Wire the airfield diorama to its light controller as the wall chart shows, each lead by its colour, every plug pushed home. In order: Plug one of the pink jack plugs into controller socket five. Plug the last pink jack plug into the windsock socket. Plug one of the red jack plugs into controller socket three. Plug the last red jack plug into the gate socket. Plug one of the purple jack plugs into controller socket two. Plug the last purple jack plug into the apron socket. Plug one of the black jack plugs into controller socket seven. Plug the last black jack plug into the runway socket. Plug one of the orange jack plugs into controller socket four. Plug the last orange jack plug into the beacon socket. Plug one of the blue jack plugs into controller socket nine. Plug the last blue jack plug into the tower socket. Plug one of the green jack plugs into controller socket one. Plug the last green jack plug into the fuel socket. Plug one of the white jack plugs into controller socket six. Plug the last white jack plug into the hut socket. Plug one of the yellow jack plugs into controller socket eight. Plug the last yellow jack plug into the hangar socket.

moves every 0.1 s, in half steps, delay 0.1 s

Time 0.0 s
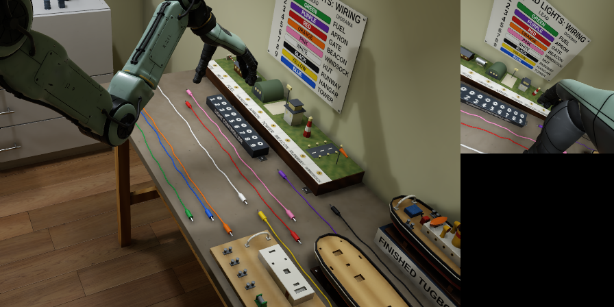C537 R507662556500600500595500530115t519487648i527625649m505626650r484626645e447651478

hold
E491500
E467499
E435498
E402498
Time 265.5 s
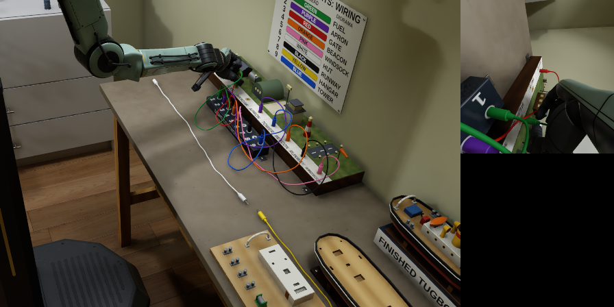C537 R525708639576560524472498596002t522540629i525571630m508553589r487549580e428649545

Rt500503500i500495500
Rt500499500i500499500
Rt501504497i501496497m500500499r500500499
R500504500t501508495i502492495m500500496r500500496
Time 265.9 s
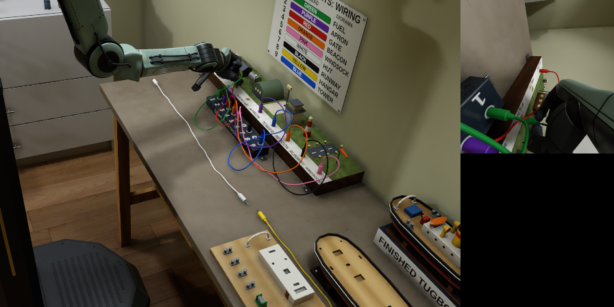C537 R525708639576560524472498596000t522541629i525567631m508553589r487549580e428649545

R500508498t501510495i502491495
R498512498t501511495i502490495m500500496r500500496
R496516497t502513494i502488494m500500496r500500497
R497518495498500500500t503515493i502486493m500500496r500500497
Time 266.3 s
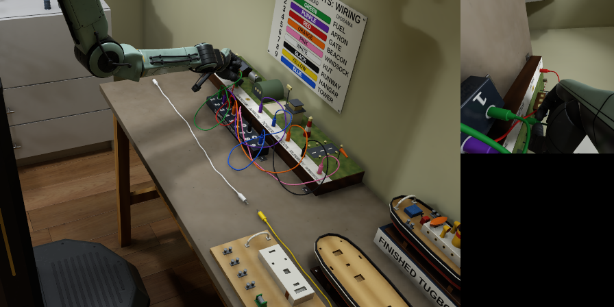C537 R525708639576560524472498596000t521543627i525565629m508553585r487549576e429649545

R499520494t503517492i502485491m500500496r500500497
R501520496i502484490m500500496r500501497
R502522498r500501497
R502516500t504517491m500500497r500501497
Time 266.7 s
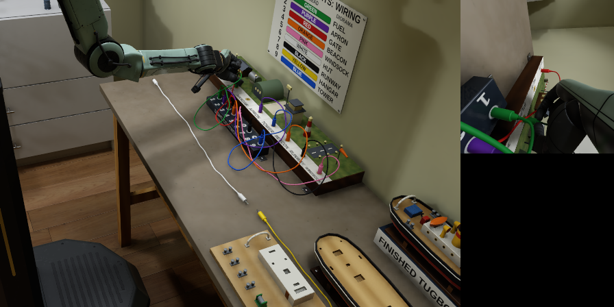C537 R525710639576560524472498596000t521544628i526566630m508553580r487549572e429649545

R498516500
R496516499i503484491m500501498r500501498
R494516499
hold
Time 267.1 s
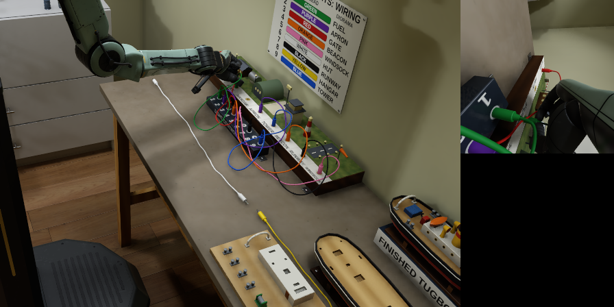C537 R526710639577560524472498596000t520544627i525565629m508553577r487550569e429648546

R497516495m500501499r500501499
hold
hold
R497512495t504515492i503486492m500499501r500500501
R497508495t503506497i501495497m500498505r500498505
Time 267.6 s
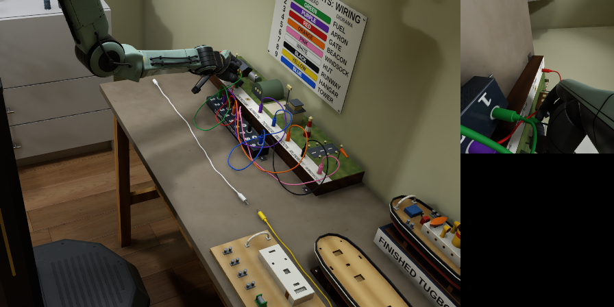C537 R526710639577560524472498596000t520545627i525565629m508555576r487552567e429649545

R493502495t502495500i499507500m500498510r500499506
R489494494t502490502i498512501m500499512r500497509
R481482493500500502500t501489502i498512501r500498508
R475468492499502504500t501493501m500500503r500499506
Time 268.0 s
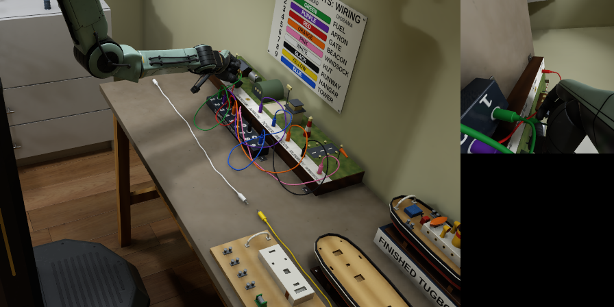C537 R524710638576561523472499596002t522541628i524571629m508552585r487550574e428649544

R476462488499508508500t500498500i500502501m499500501
R479458482496514513500
R485460479495520517500i500499500
R492476474497530516500
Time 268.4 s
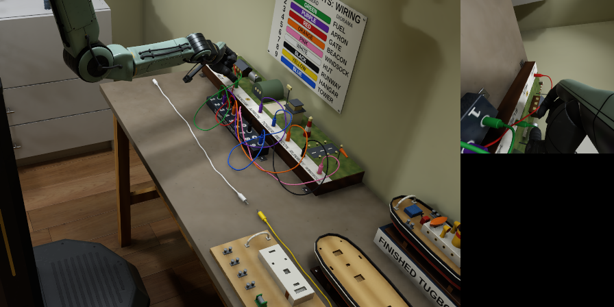C537 R519702635573566518477498597012t522534629i523579631m508552589r487549580e422650541

R499488471500536514500
R499494467500538512500
R501494468500538510500
R504498464500542510500
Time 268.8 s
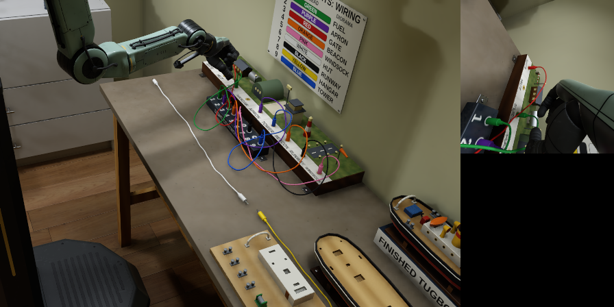C537 R518698627566575497506498600012t522534629i523578631m507552589r487549580e419651538

R504500462501544508500
R505502460503544509500
R504504454503550509500
R505506448505554509500
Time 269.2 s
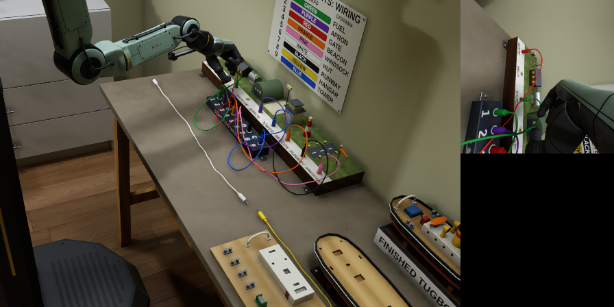C537 R518698617556580478539498592012t522534629i523578631m507552589r487549580e418651538

R505504444507560509500
R507504434507568509500
R508504428507572509500
R508504426509574508500
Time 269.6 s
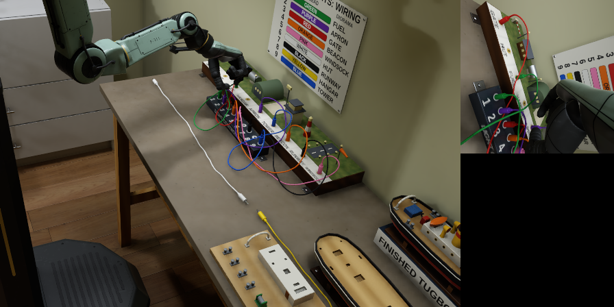C537 R519699602535585461578497563012t522534629i523578631m507552589r487549580e419651540

R509504422511576506500
R507504422512574504500
R507504422512574502500
R505504422512576500500
